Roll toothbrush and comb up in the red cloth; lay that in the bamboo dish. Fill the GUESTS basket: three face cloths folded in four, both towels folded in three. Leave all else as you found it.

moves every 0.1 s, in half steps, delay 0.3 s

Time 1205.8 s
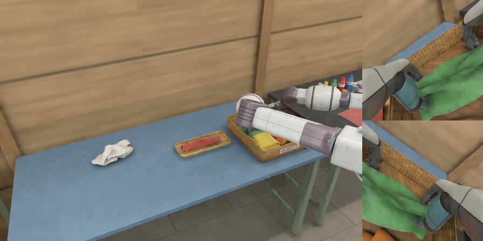C533 R633769648504599491461510592040t522530652i530589654m506593654e742698574 L582770626503600491539490408044t522471652i530408654m506406654e561665505

Rt499499500i500499500m500498500 Lt499501500
hold
Rt500498500
Lt500502500
Lm500500501
Ri500500501
Rt499499501
hold
Rt500498501i500501500 Lt499502501i500499500
R501502502t500493501i500507500m500506501 L498504501t499508502i500494501m500495501
R499502503503500501500t500481501i500519500m500518501 L497504503t499520502i500483501m500483501
R498502505t500472500i500527500m500522501 L497504503t500527500i500476500m500475500
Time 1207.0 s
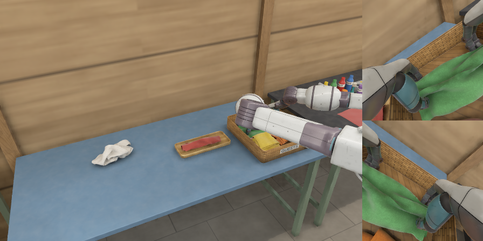C533 R633769648504599491461510592040t522528653i530588655m506589654e742698574 L582770626503600491539490408042t522472652i530409654m506409655e561665505

R498504505t500474499i500523499m500522499 L497506503503500501500t500525499i500480499m500479499
R498502505503500501500t500480498m500514499 L498506505t501520498
R498500505t500487498 L498504505t501514498
R500500504i500501500 L498504505502500499500
Lm500498500
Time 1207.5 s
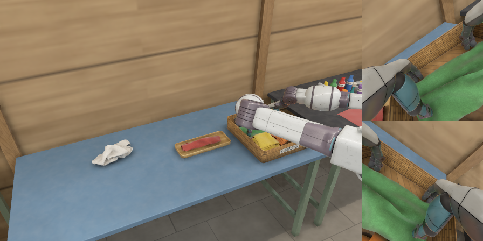C533 R632769649504600492461509592094t521501653i530616655m506614655e742698573 L581770627503600492539491408093t521498654i530384655m506385655e561665505

R499502503t500499500 Lt500501500
Rt500502500 Lt500499500
Rt500503501 Lt500498501
R500500500t500505501 Lt500497501m499498500
Rt500505501 Lt500496501
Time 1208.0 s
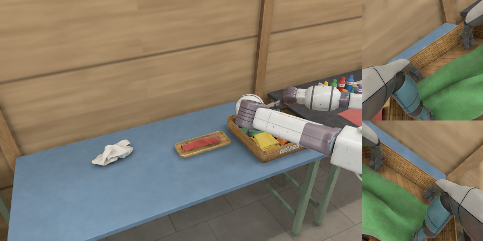C533 R632769650503600493461508592107t521491652i530618654m506618654e741699573 L581770628503600493539492408106t521508652i530382654m506382654e561666505

Rt500505501 Lt500496501
Rt500504501 Lt500495501m500499500
Rt500504500 Lt500495500
Rt500503500 Lt500495500
Lt500495500
hold
R499504503
Lt500497501m501500500
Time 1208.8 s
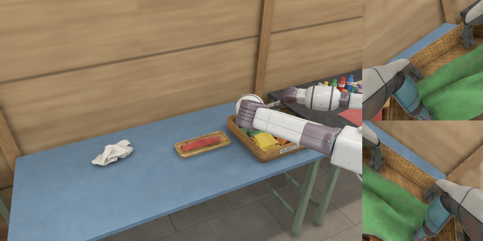C533 R632769650503600493461508592099t521498653i530618654m506618654e741699573 L581770628503600492539492408101t521503653i530382654m505381654e561666505

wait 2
Lm500501500
R500496500503500501500 L501498502
R501486497503500503500 L500490500503500501500t500498500
R501476497503500503500t500501501 L500478500505500502500e493480494
R501466497503500503500 L502466499506500504500
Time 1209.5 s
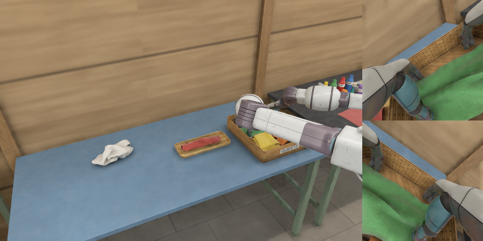C533 R632769650503600493461508592099t521498653i530618654m506618654e741699573 L581770628503600492539492408099t521501653i530382654m506381654e561666505

R501458497505500502500t500499500 L502458499505500502500t500501500
R501458497505500502500 L501458497504500500500t500502500
R500456500 L498456501505500502500
R499456503503500501500e508476509 L499456503e493472494
R499460503503500501500 L499458503503500501500t500501500e494474496
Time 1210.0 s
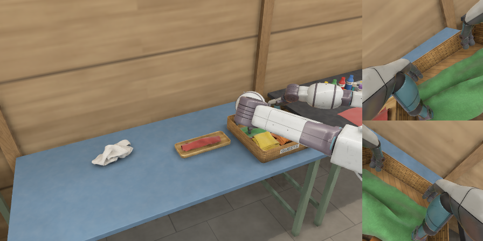C533 R632762649501600497461503592099t521499654i530618654m506618654e745697574 L581763628501600496539496408097t521499653i530382654m506382654e559661504

R499462503503500501500 L498460505e496476495
R498466505 L498466505
R498474505 L500474504501500502500
R499486503 L500486500
L500496500500500500500
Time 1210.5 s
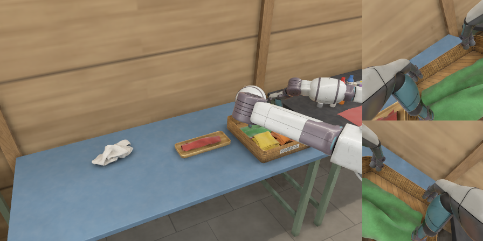C533 R632750650500600500461500592099t521498653i530618654m506618654e748692576 L581752628500600500539500408100t521502653i530382654m506382654e557654501

hold
hold
hold
hold
L500500500
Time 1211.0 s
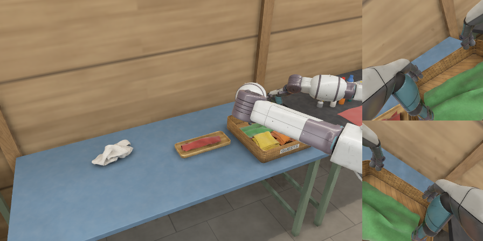C533 R632746651500600500461500592099t521498653i530618654m506618654e747690576 L581748629500600500539500408100t521502653i530382654m506382654e557653501

R500498500
L502500499
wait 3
R501500497
R502500495 L501500497 B502500500
R505500491 L505500491 B504501500
R507502490 L507500490 B506501500
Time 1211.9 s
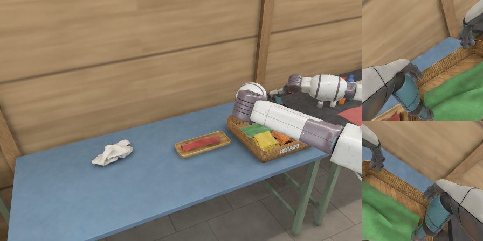C533 R632746650500600500461500592099t521498653i530618654m506618654e747690576 L581747629500600500539500408100t521502653i530382654m506382654e557653501

R508504488 L508502488 B508501500
R509502485 L511502484 B510501500
R512500482 L512500482 B511501500
R515500478 L513500479e491490489 B513502501
R513500475 L514500476e491490489 B514502501
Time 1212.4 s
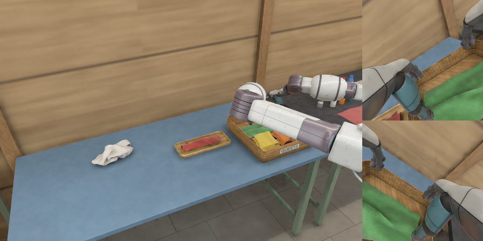C533 R632746650500600500461499592099t521498653i530618654m506618654e749690578 L581747629500600500539500408100t521502653i530382654m506382654e554652502

R513502475 L515502474e490492487 B515502500
R516502476 L515502474 B515502500
R517502475 L517500475 B515502500
R517500473e524496496 L517500473 B515502500
R517498473 L517498473 B515502500
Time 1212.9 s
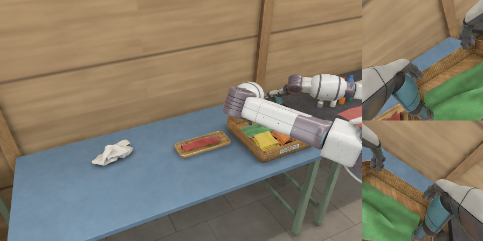C533 R632746650500600501461499592099t521498653i530618654m506618654e751692584 L581748629499600501539501408100t521502653i530382654m506382654e548650505

R515498474 L516498476 B515502501
R514504476 L514504476 B514502501
R513500481 L513500479 B512502500
R512500482 L512500482 B511501500
R509500481 L511498484 B509501500
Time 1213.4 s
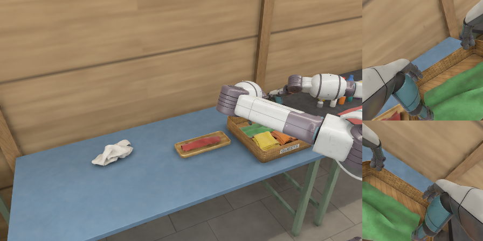C533 R632746650499600501461499592099t521498653i530618654m506618654e753692590 L581748628500600500539501408100t521502653i530382654m506382654e541650508

R510500487 L510498487e499490498 B507501500
R507500490 L507500490e499492498 B505501500
L504500494 B504500500
R501498497 L500500496
hold
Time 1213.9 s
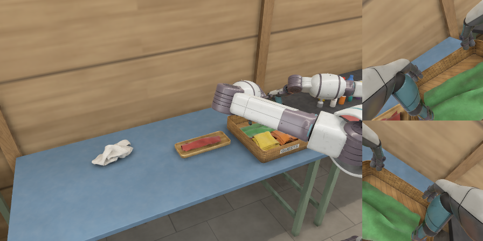C533 R632746650500600500461500592099t521498653i530618654m506618654e754692594 L581748629500600500539500408100t521502653i530382654m506382654e536649511

hold
hold
hold
hold
R499498503500492500500t500501500i500498500m500498500 L499500503500508500500t500499500i500503500m500502500
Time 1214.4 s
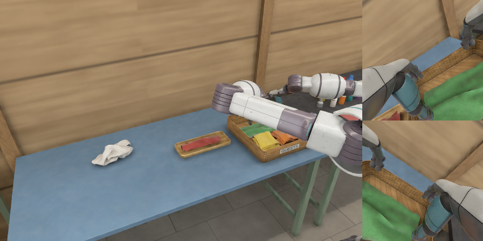C533 R632746650500600500461500592099t521498653i530618654m506618654e755692594 L581747629500600500539500408100t521502653i530382654m506382654e536649512

R499496503500484500500t500505500i500494500m500494500 L499498503500516500500t500495500i500506500m500505500
R499494503500478500500t500508500i500491500m500491500 L498498505500522500500t500492500i500509500m500509500
R499496503500474500500t500510500i500490500m500489500 L498500505500526500500t500490500i500511500m500510500
R498496505498470501500t500511500i500489500m500489500 L498500505502530499500t500489500i500511500m500511500e494492492
R499496507498468501500t500511500i500489500m500489500 L499500507501532497500t500489500i500511500m500511500
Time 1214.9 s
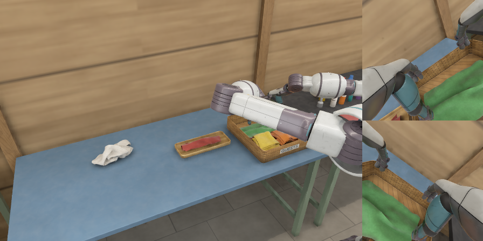C533 R632745651500600500454500589093t522501653i530614654m506614654e755692594 L581747629499600500532500405093t521499653i530387654m506385654e535649511

R498496505501468502500t500510500i500489500m500489500 L499500507499532498500t500490500i500511500m500511500
R496496506501468502500t500510500i500489500m500489500e507486501 L499498507500532500500t500491500i500511500m500511500
R496496506498468501500t500509500i500495500m500495500 L499500507500532500500t500491500i500505500m500505500
R496494506498468501500t500502500i500495500m500495500 L497500508499532498500t500492500i500504500m500505500
R497500503498468501500t500502500 L499502507499532498500t500498500i500503500m500502500
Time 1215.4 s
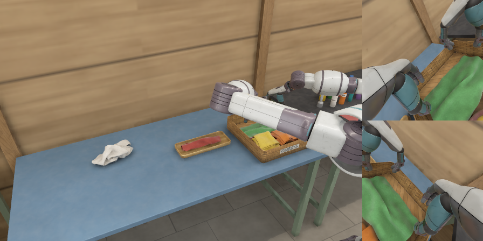C533 R631744652500600501430500571060t522517653i530597655m506597654e758690594 L580747631500600500503500400060t521484653i530404654m506402654e534647509

R495500504500468500500t500499500i500499500m500500501 L498498510502532499500t501489498i500510499m500506499
R495500504500468500500t500507499i500496500m500499500 L498498510502532499500t500499500i500500501m500501500
R495500504498468501500t500501500i501500500 L496502506500532500500t500494499i500502500m500502500
R496498506498468501500t500502500i500499500 L497500508500534500500t500504501i500495501m500499501e500538500
R496500506498468501500i500501500 L497502508500534500500
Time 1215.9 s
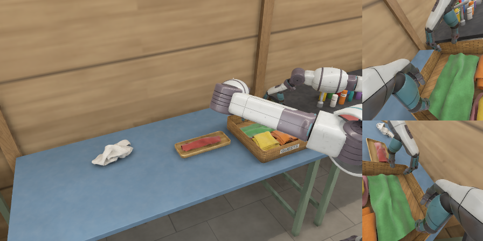C533 R630743653500600501411500546049t522522653i530591655m506592655e758687595 L580747633499600500472500404040t522472653i530414654m506410654e534648510

R495502504500468500500 L500504509501532497500i500497500
R495504502500468500500 L499508507499532498500
R493500505500468500500e472500506 L500508509500532500500
R493502505498468501500e468498507 L500510509500532500500
R493504503498468501500 L500516509500532500500
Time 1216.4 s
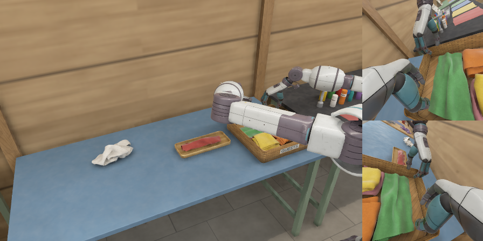C533 R629744654500600500401500517045t522525653i530590655m506591654e753688596 L580748635500600500444500417045t522475653i530409655m506410655e535659510

R493506505499468498500 L500518509500532500500e525530526
R493504503499468498500 L500518511500532500500e529524531
R493504503500468500500 L500518511501532502500
R493506503500470500500 L503520507498530501500
R493504503499474498500 L501516508500526500500
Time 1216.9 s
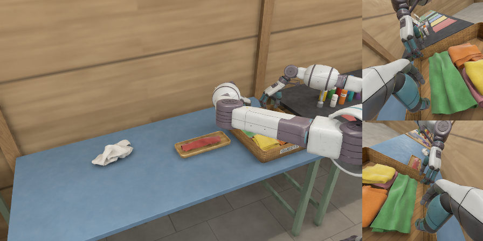C533 R627744656500600500401500486045t522525653i530590655m506591654e744689597 L580751638501600500421501438045t522475654i530409655m506410655e540670516

R495504502499480498500 L500514504500520500500
R494502501500486500500 L499512503499514503500
R498500501
L503500501500502500500
hold
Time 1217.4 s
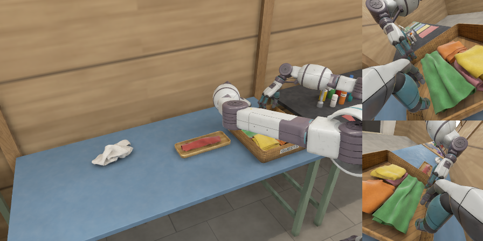C533 R625746656500600500407500463045t522525653i530590655m506591654e733690598 L580756639501600500409501459045t522475654i530409655m506410655e548677523

L500500500
hold
hold
L498500501
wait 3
L500504500500498500500
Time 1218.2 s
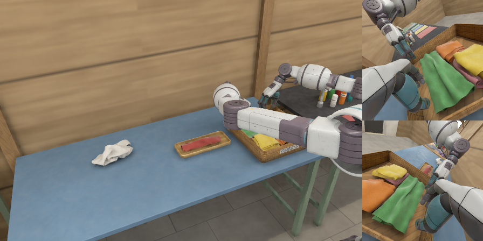C533 R625746656500600500408500461045t522525653i530590655m506591654e732690598 L580756640500600500408500461045t522475654i530409655m506410655e549677525

L500508500500496500500
L501510497500494500500
L501510497500494500500
L500512500502494499500
L502512499501494497500
L502512499499494498500
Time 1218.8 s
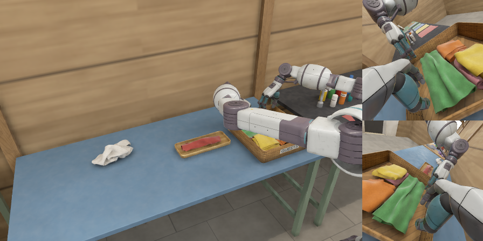C533 R625746656500600500408500461045t522525653i530590655m506591654e732690598 L580757640500600500409500459045t522475654i530409655m506410655e549678524

L502510499500494500500e498498496
L502510499502496499500e497498497
L502510499502496499500
L500514500
L498510501
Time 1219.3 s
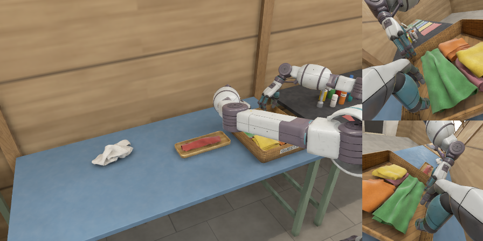C533 R625746656500600500408500461045t522525653i530590655m506591654e732689598 L580760639501600500412501453045t522475654i530409655m506410655e548679523

L500510500
L502512499
L500510500
L500510500
L500512500
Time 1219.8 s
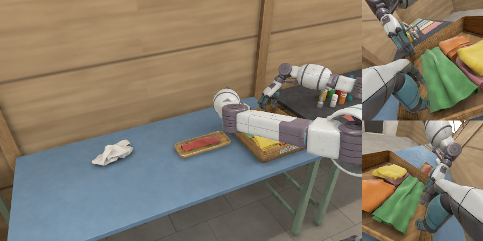C533 R625746656500600500408500461045t522525653i530590655m506591654e732689598 L580763639502600501412502452045t522475654i530409655m506410655e548680522

L500512500
L500512500
L500510500
L500512500
L500510500
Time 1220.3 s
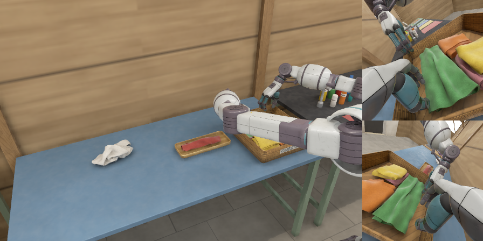C533 R625746656500600500408500461045t522525653i530590655m506591654e732689598 L581767639502600501412502452045t522475654i530409655m506410655e548682522

L500510500
L500508500
hold
hold
hold
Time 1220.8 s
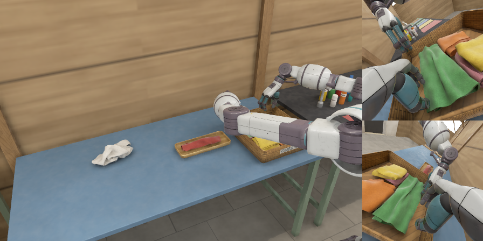C533 R625746656500600500408500461045t522525653i530590655m506591654e732689598 L581769640502600501412502452045t522475654i530409655m506410655e549684523

L500502500
L500504500
L500506500
L498508501
L500508500
L500506500
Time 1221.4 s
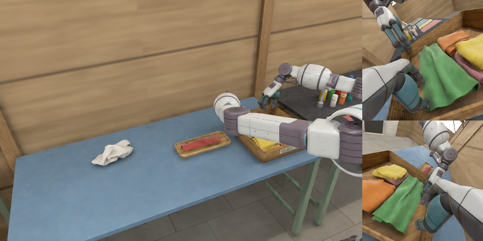C533 R625746656500600500408500461045t522525653i530590655m506591654e732689598 L581770639502600501412502452045t522475654i530409655m506410655e550684523

Lt499500500
L500508500
hold
Lt499499499
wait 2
L498506501
L501506502t500497500i500503500m500504499
L503508503t500496500i500505500m500506499
